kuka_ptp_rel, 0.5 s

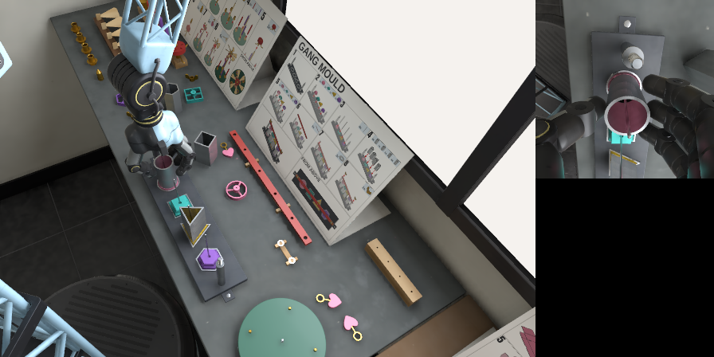R joints 35 75 3 130 3 -28 9, 364 -177 91, 6 0 -100, 69 -72 4, 44, tips 0 -33 176, 30 27 177, 0 34 178, -30 27 178. Torso joints 875. Camera -172 -514 905, 57 9 -82, 23 -97 6

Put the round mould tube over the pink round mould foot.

PTP_REL {A1 -0.05, A2 -1.99, A3 0.06, A4 1.62, A5 0.10, A6 0.34, A7 0.06}
GRIP(56.5)
SET_thumb({thumb_x 0.0, thumb_y -7.3, thumb_z 0.1})
SET_index({index_x 0.0, index_y 9.9, index_z 0.0})
SET_middle({middle_x 0.0, middle_y 6.5, middle_z 0.2})
SET_ring({ring_x 0.0, ring_y 10.4, ring_z 0.0})
